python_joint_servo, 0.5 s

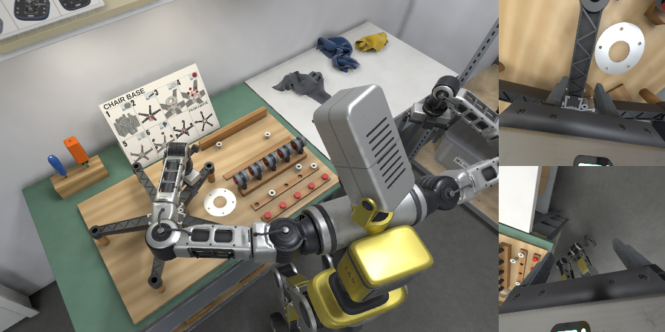R joints 126 89 -101 122 -76 110 -110, 300 -380 257, 0 0 -100, -57 -82 0, 110. L joints 87 75 -89 96 89 -87 -35, 425 420 125, 1 0 -100, -83 -56 -1, 50. Torso joints 378. Base. Camera -231 401 1124, 55 -18 -81, -31 -95 -1
right.servo_j([2.192, 1.562, -1.763, 2.135, -1.325, 1.927, -1.913])
right.gripper.move(0.110)
left.servo_j([1.516, 1.302, -1.560, 1.667, 1.547, -1.526, -0.610])
left.gripper.move(0.050)
torso.move(0.378)
base.move(0.000, 0.000, 0.000)

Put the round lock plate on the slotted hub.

left.servo_j([1.464, 1.346, -1.553, 2.044, 1.509, -1.501, -0.596])
left.gripper.move(0.046)
